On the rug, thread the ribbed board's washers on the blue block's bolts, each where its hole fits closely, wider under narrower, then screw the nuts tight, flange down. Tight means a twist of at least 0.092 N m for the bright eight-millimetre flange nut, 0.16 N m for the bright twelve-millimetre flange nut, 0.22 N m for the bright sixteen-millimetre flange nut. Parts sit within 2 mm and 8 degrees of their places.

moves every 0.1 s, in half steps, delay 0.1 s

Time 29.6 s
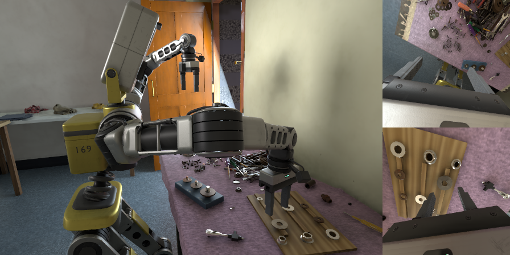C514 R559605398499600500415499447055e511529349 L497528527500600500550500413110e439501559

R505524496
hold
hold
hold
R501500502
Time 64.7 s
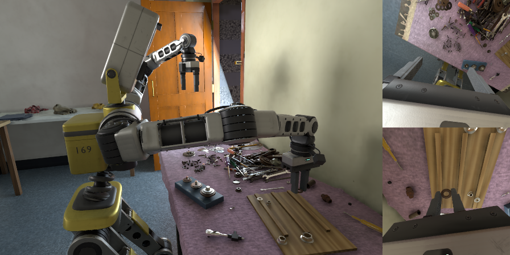C514 R582600422501600500406501466025e525535380 L497528527500600500550500413110e439501559

R401492534
R400498536
R400500536
R400500536
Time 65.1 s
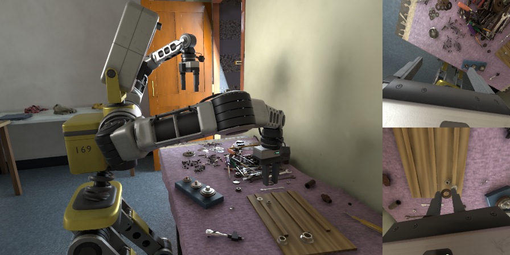C514 R560598429501600500406501466025e521526372 L497528527500600500550500413110e439501559

R400502536
R400502536e494478507
R400500536e495474515
R398500535e496476521
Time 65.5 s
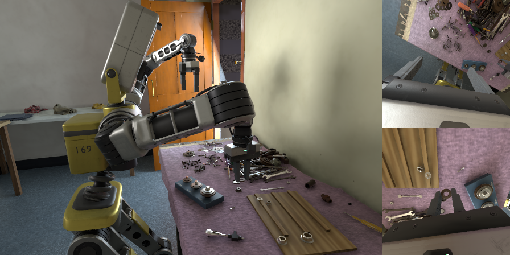C514 R541598436501600500406501466025e519521371 L497528527500600500550500413110e439501559

R400500534e499480529
R402500535e501482539
R404504535e501482545
R410508532e501486551
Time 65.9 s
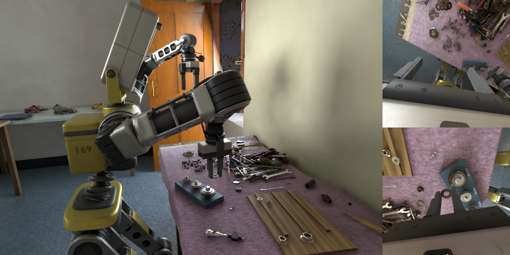C514 R518598444501600500406500466025e519516378 L497528527500600500550500413110e439501559

R433514525e504494542
R458518515e504500531
R481514506
R494504502
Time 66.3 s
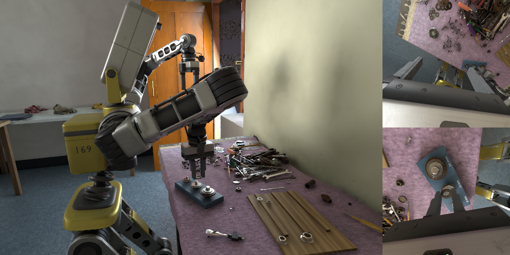C514 R503602450500600500406500466025e520514387 L497528527500600500550500413110e439501559

hold
hold
R495510509
R491518515
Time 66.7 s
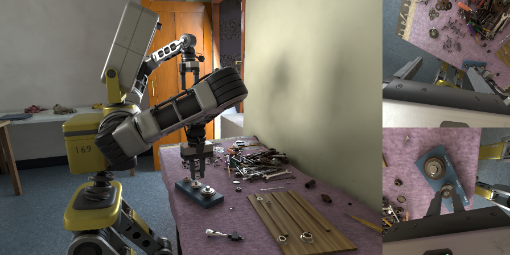C514 R502602450500600500406500466025e520514388 L497528527500600500550500413110e439501559

R494516511
R498512505
R499512503
R500514500
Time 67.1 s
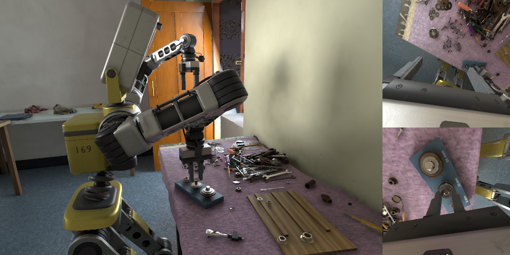C514 R501605452500600500406500466025e521516392 L497528527500600500550500413110e439501559

R500518500
R500520500
R500512500
hold
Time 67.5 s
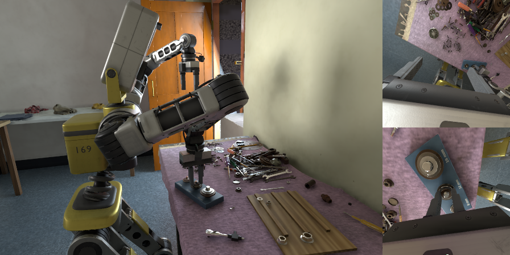C514 R501609452500600500406500466025e521518393 L497528527500600500550500413110e439501559

hold
R500500500500500500510
R500500500500500500508
hold
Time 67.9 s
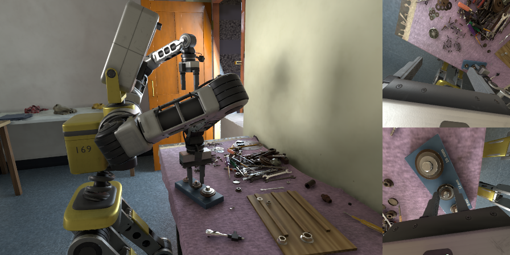C514 R501609452500600500406500466035e521518393 L497528527500600500550500413110e439501559

hold
R500490500
R500470500
R515456494
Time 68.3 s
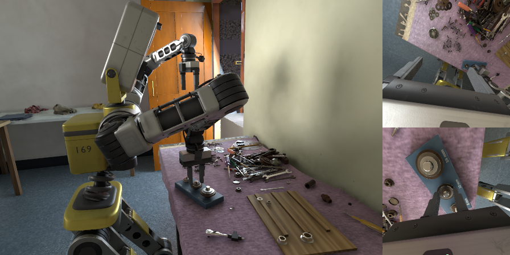C514 R501608452500600500406500466033e521518393 L497528527500600500550500413110e439501559

R539452484500502500497
R564462476
R580482469500504500500
R588496466500506500500e496510454
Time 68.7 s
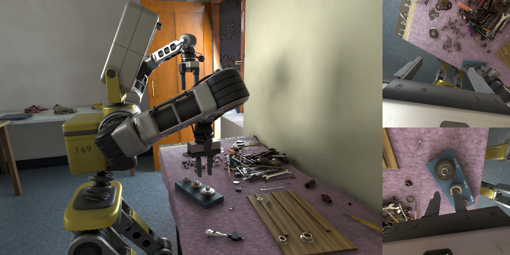C514 R511598448500600500406500467030e520515384 L497528527500600500550500413110e439501559

R590500466500506500500
R592498465500504500500
R592500465500504500500
R592502465499504498500
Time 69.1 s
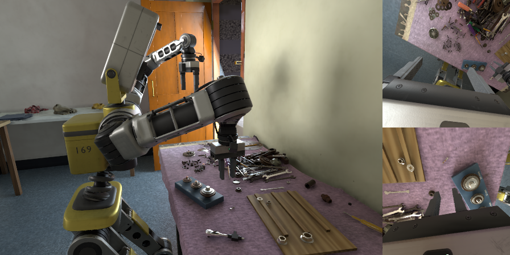C514 R531598441499600500404500471030e519518374 L497528527500600500550500413110e439501559

R590506466499506498500
R582518469
R571538473500504500500e511526506
R551546482
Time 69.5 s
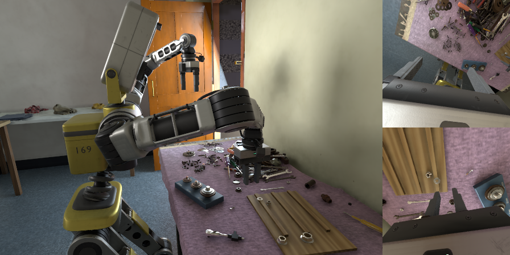C514 R550601433500600500403500474030e520524371 L497528527500600500550500413110e439501559

R525542492499502498500
R507532497
hold
hold
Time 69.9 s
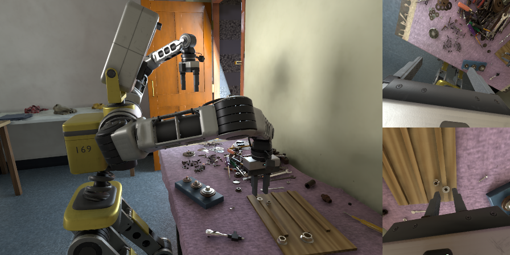C514 R555609431500600500403500476030e522529373 L497528527500600500550500413110e439501559

hold
hold
R502514499
R501526497
R499526498
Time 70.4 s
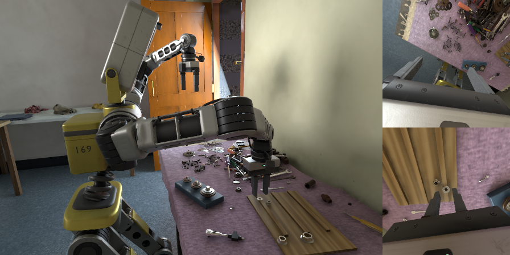C514 R556610431500600500403500476030e522529373 L497528527500600500550500413110e439501559

R500518500
hold
hold
R500500500500500500470
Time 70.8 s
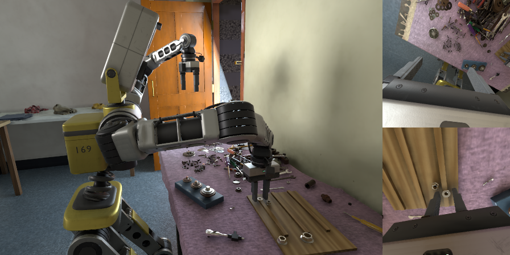C514 R556614431500600500403500476030e523531373 L497528527500600500550500413110e439501559

hold
hold
hold
R500496500
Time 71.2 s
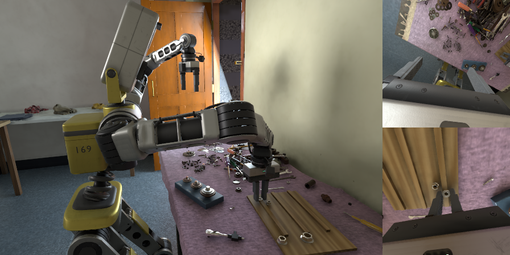C514 R556614431500600500403500476019e523531373 L497528527500600500550500413110e439501559

R500476500
R496452502
R477434512
R454432525
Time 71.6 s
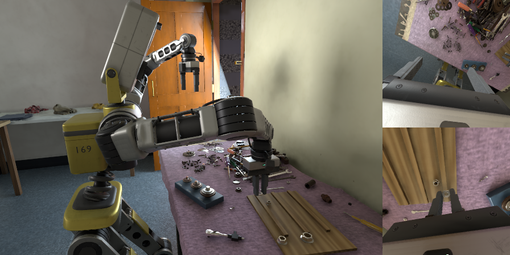C514 R555607432500600500403500476019e522529372 L497528527500600500550500413110e439501559

R429452538e489458511
R411476547
R406492551
R404498552
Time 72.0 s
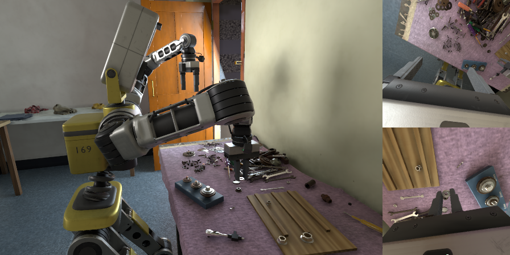C514 R538598440501600500403501476019e520520374 L497528527500600500550500413110e439501559

R404500550
R404500550
R404500552e497478562
R404502552e494478569
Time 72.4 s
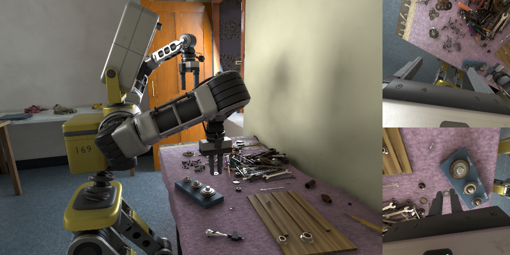C514 R517598452501600500403500476019e520516383 L497528527500600500550500413110e439501559

R407504548e492484570
R415508545
R434516535
R458520524
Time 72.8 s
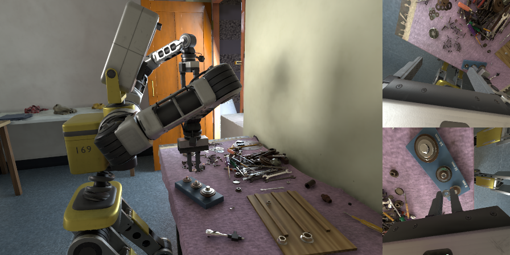C514 R499599461500600500403500476019e518512400 L497528527500600500550500413110e439501559

R480514510
hold
hold
hold
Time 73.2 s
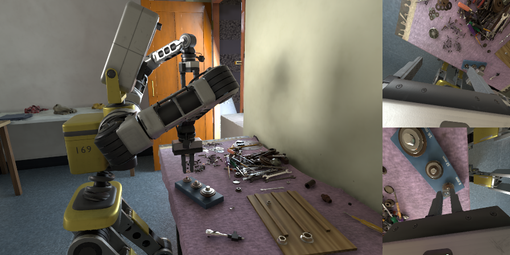C514 R493602464500600500403500476019e518513405 L497528527500600500550500413110e439501559

R496512502
R491522506
R493520505
R496514502
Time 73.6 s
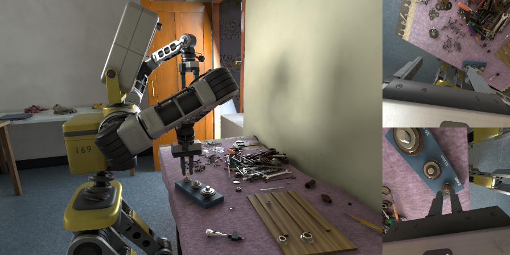C514 R492605465500600500403500476019e518515407 L497528527500600500550500413110e439501559

R498512501
R500512500
R500516500
R500518500
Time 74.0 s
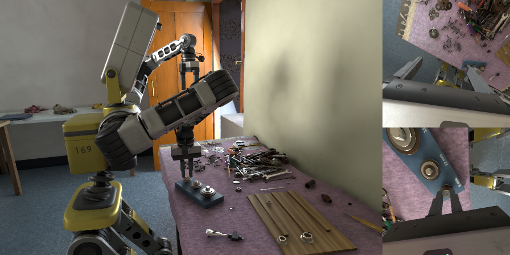C514 R492608465500600500403500476019e518516409 L497528527500600500550500413110e439501559

R500512500
hold
hold
R500500500500500500510
R500500500500500500508
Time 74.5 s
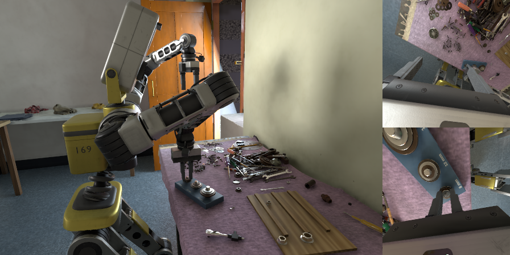C514 R492610465500600500403500476019e519517410 L497528527500600500550500413110e439501559

hold
hold
R500488500
R500464500
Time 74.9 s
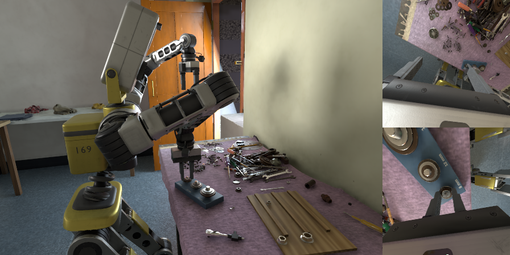C514 R492610465500600500403500476027e519517410 L497528527500600500550500413110e439501559

R514450486500502500507
R539450463500508500500
R559464444500514500500e501480413
R571482430500518500500e500490405
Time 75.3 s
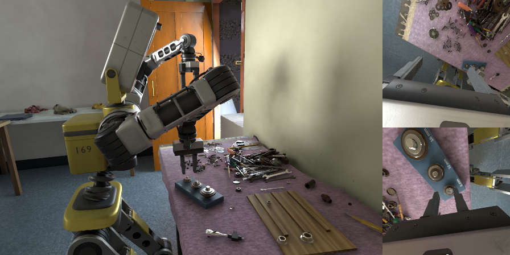C514 R494602463500600500403500477034e518513401 L497528528500600500550500413110e439501559

R576494426500520500500e498502406
R578500425500520500500e495510409
R578500425498520501500e491512415
R578500425498518501500e487514421
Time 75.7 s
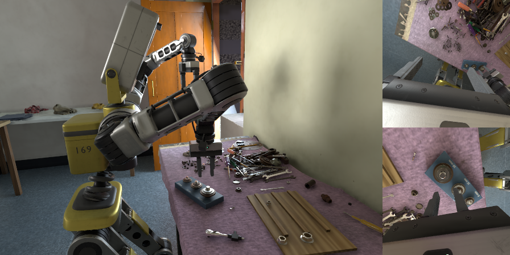C514 R512598445500600501400500493034e518513380 L497528527500600500550500413110e439501559

R576500426500518500500e484516429
R578500425499520498500
R578500425499518498500
R576500426499518498500e484528446
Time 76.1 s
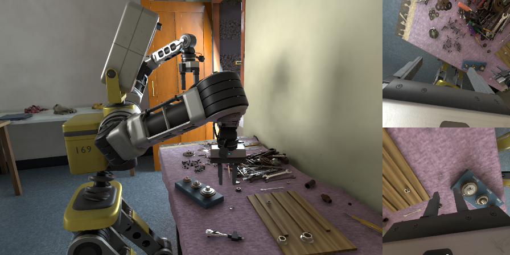C514 R529598429500600501400500508034e514516363 L497528527500600500550500413110e439501559

R576500426500518500500e487536451
R578500425498516501500
R578500425498516501500
R576500428499518498500
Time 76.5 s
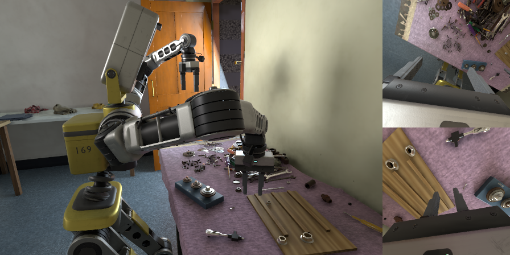C514 R546598412499600500402499521034e511523352 L497528527500600500550500413110e439501559

R576502428499518498500
R578504425499520498500
R574514431499520498500e507530497
R565534437500516500500
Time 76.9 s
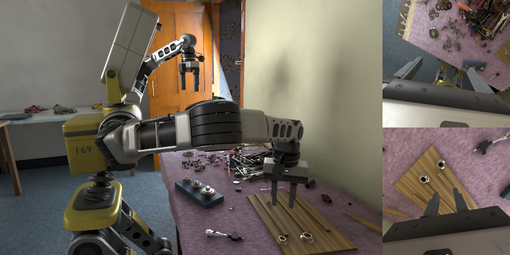C514 R561599397500600500405500533034e510527349 L497528527500600500550500413110e439501559

R548546453500512500500
R525546477499508498500
R510534494499504498500
hold
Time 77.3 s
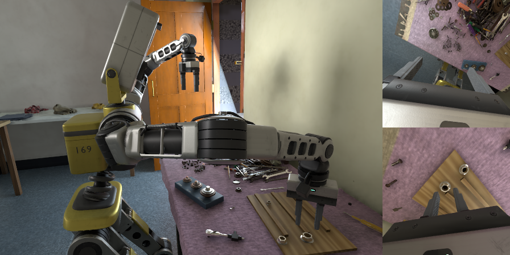C514 R574607385499600500410499544034e513534350 L497528527500600500550500413110e439501559

R501502502
hold
hold
R500500500
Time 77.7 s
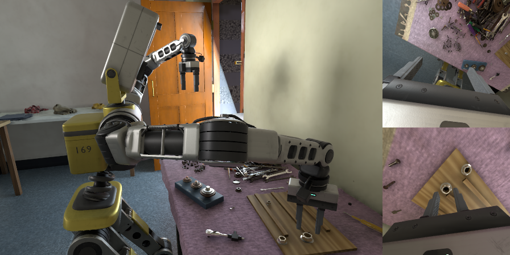C514 R574609385500600500410500544034e514535351 L497528527500600500550500413110e439501559

R500504500
R499516498500502500500
R499530498
R499530498
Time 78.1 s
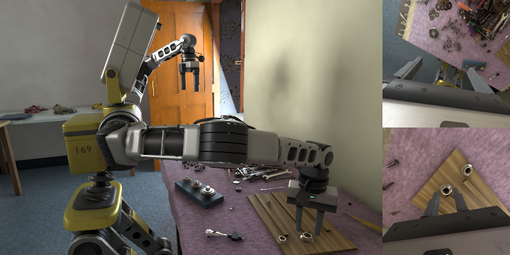C514 R574612385500600500411500545034e514535351 L497528527500600500550500413110e439501559

R500522500
hold
R500504500500500500467
hold
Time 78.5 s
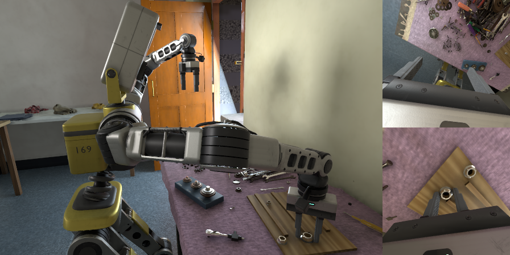C514 R574616385500600500411500545031e514538351 L497528527500600500550500413110e439501559

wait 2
R500496500
R500478500
R499454503
R487434512
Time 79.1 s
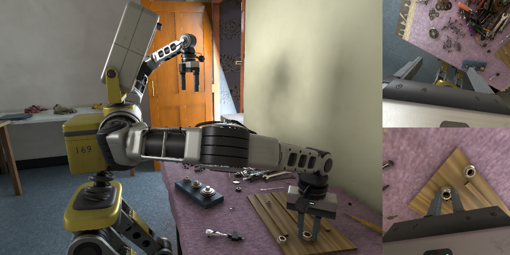C514 R574614385500600500411500545023e514537351 L497528527500600500550500413110e439501559

R475428523500494500500
R471446529500464500500e489470494
R469472530500434500500
R466488533498420501500
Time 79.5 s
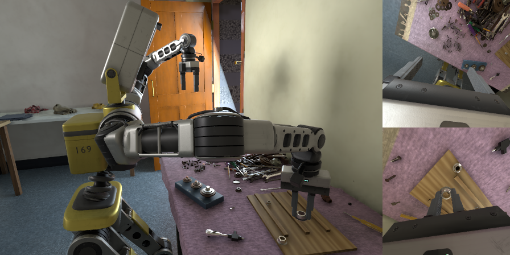C514 R571601388501600500408500540023e511530349 L497528527500600500550500413110e439501559

R462494535500416500500
R458496541501416502500
R453498545501416502500
R452500547500416500500e502494504
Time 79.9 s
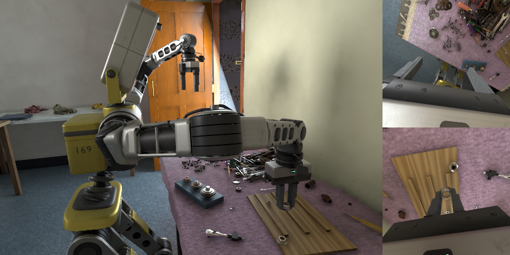C514 R561598397500600500404500472023e510530348 L497528527500600500550500413110e439501559

R450500546500418500500e502492506
R450500546500418500500e506496510
R452502547501416502500e506496510
R452502547501416502500
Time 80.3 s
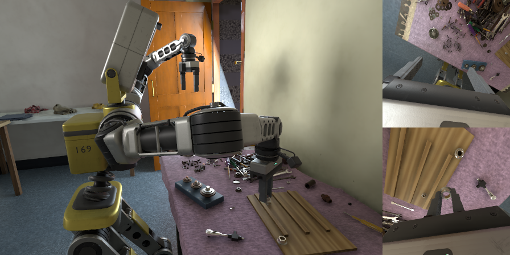C514 R551598407501600500440500420023e511529349 L497528527500600500550500413110e439501559

R450500546500416500500
R450500546500416500500
R451500548500416500500
R452500547500416500500e515496526
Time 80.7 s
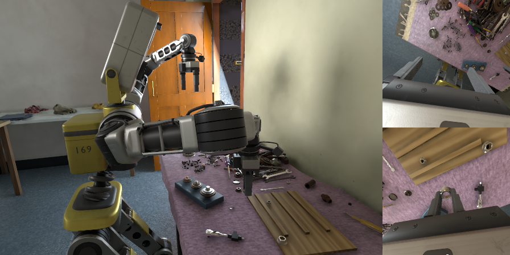C514 R541599416500600500492500400023e513529352 L497528527500600500550500413110e439501559

R452502546501416502500e515492531
R450502546501418502500
R450500546500418500500
R453500545500420500500
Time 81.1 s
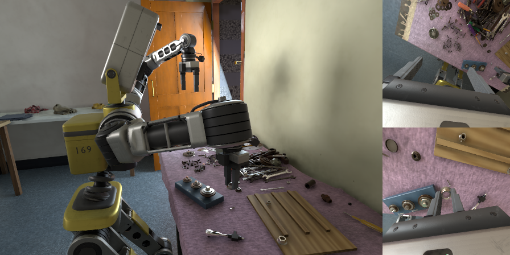C514 R529599428500600500560500420023e517528359 L497528527500600500550500413110e439501559

R457502543500426500500
R466502533500440500500e512496536
R477500522500458500500
R487498512501480502500
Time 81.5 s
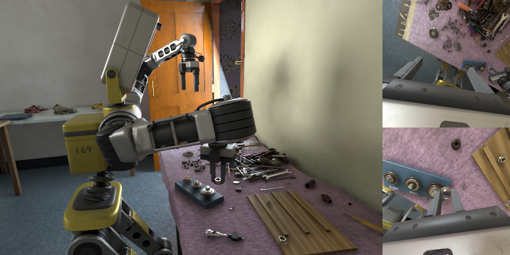C514 R520599437500600500592500460023e520528367 L497528527500600500550500413110e439501559

hold
R500500500500500500500
hold
R497502499
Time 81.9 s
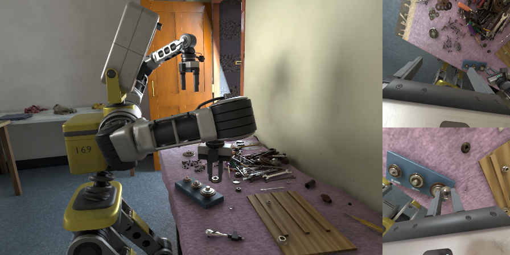C514 R518599439500600500596500473023e521528369 L497528527500600500550500413110e439501559

R486506497500494500500
R472512496500488500500
R471512497500488500500
R478512498500490500500
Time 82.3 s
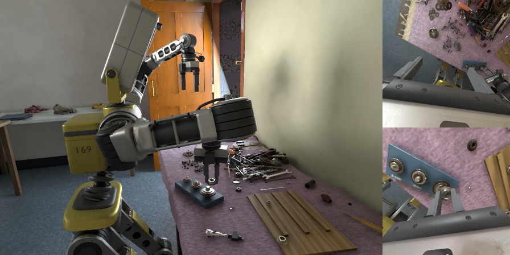C514 R514601438500600500598500478023e521528369 L497528527500600500550500413110e439501559

R487512499500494500500
R494510500
R497510499
R499512498
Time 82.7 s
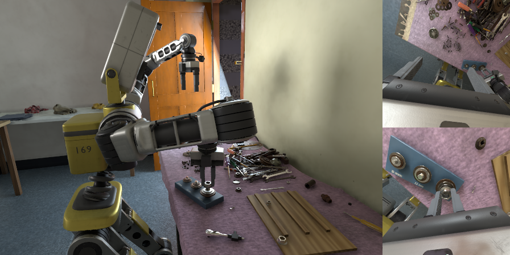C514 R511603438500600500598500482023e521529369 L497528527500600500550500413110e439501559

R500508500
hold
hold
R502504499500544500500
R502504499500588500500e499492503
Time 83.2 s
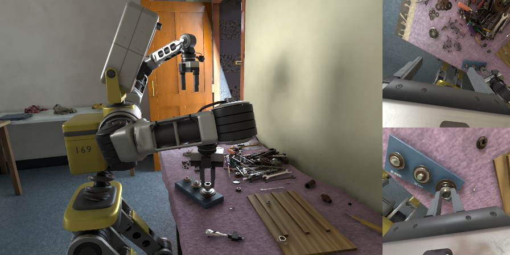C514 R511604438500600500598500482023e522530369 L497528527500600500550500413110e439501559

R502504499500604500500
R502504499500606500500
R502504499500608500500e499494503
R502504499500608500500
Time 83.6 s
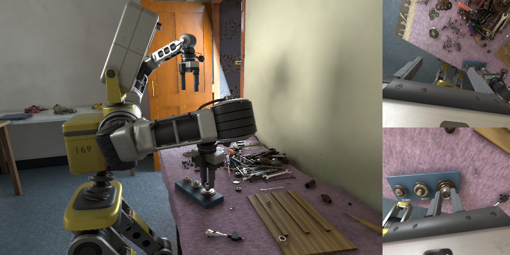C514 R511604438500600500562500422023e521529369 L497528527500600500550500413110e439501559

R502504499500606500500
R502504499500606500500e499494503
R502504499500606500500
R502504499500606500500
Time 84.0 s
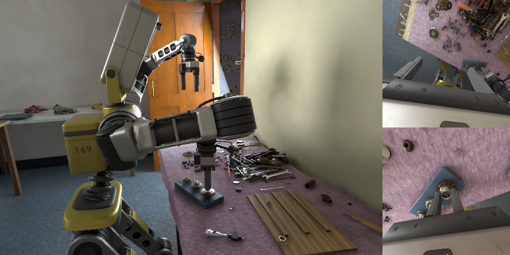C514 R511604438500600500487500401023e521527370 L497528527500600500550500413110e439501559

R502504499500608500500e499492503
R502504499500608500500
R502504499500606500500
R502504499500606500500e498492505
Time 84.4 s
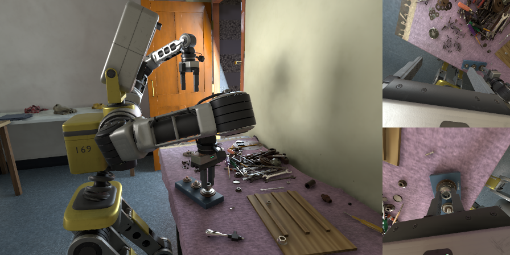C514 R511604438500600500419500441023e521526370 L497528527500600500550500413110e439501559

R502504499500606500500
R502504499500606500500
R502504499500608500500e499490503
R502504499500608500500
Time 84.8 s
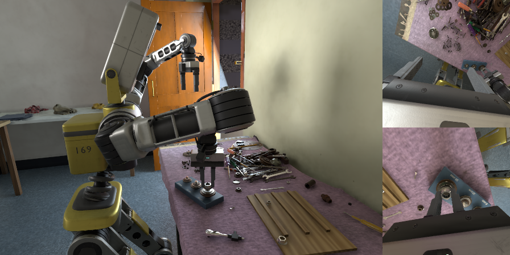C514 R511604438500600500401500516023e520524371 L497528527500600500550500413110e439501559

R502504499500606500500
R502504499500606500500e498490505
R500504500500606500500
R500504500500606500500
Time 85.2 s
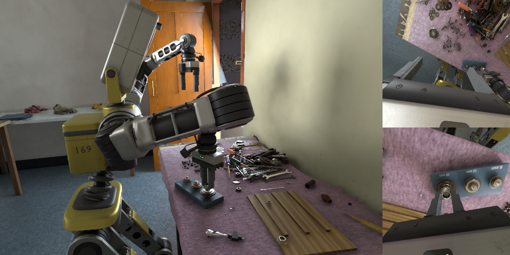C514 R511604438500600500443500582023e520522372 L497528527500600500550500413110e439501559

R500504500500608500500e498490505
R500504500500608500500
R500504500500606500500
R500504500500606500500e497486508
